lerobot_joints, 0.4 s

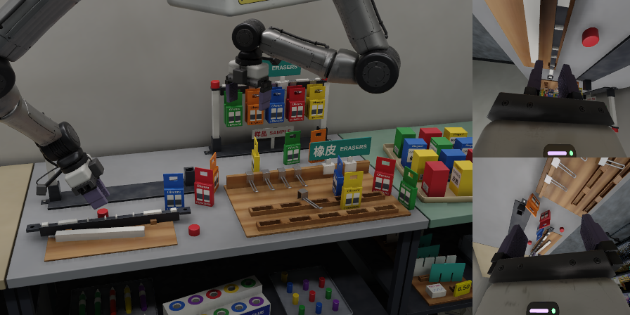R joints -30 15 -21 139 2 -105 109, 172 -178 1129, 0 1 -100, -99 -13 0, 94. L joints 38 42 -99 82 84 -44 87, 297 220 943, -29 -33 -90, 78 -63 -2, 30. Torso joints 718. Base. Camera -715 779 1583, 63 -65 -43, -72 -70 0
{"right_j1.pos": -30.2, "right_j2.pos": 14.9, "right_j3.pos": -21.1, "right_j4.pos": 138.7, "right_j5.pos": 1.9, "right_j6.pos": -105.1, "right_j7.pos": 108.6, "right_grip.pos": 100, "left_j1.pos": 38.1, "left_j2.pos": 41.9, "left_j3.pos": -98.7, "left_j4.pos": 82.5, "left_j5.pos": 83.5, "left_j6.pos": -43.6, "left_j7.pos": 86.7, "left_grip.pos": 32, "t1.pos": 717.6, "forward.pos": 0.0, "left.pos": 0.0, "turn_left.pos": 0.0}

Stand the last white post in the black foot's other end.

{"right_j1.pos": -30.1, "right_j2.pos": 14.8, "right_j3.pos": -21.1, "right_j4.pos": 138.7, "right_j5.pos": 1.8, "right_j6.pos": -105.1, "right_j7.pos": 108.6, "right_grip.pos": 100, "left_j1.pos": 28.2, "left_j2.pos": 39.1, "left_j3.pos": -89.8, "left_j4.pos": 67.1, "left_j5.pos": 111.1, "left_j6.pos": -51.5, "left_j7.pos": 52.6, "left_grip.pos": 32, "t1.pos": 717.7, "forward.pos": -0.1, "left.pos": 0.0, "turn_left.pos": 0.0}
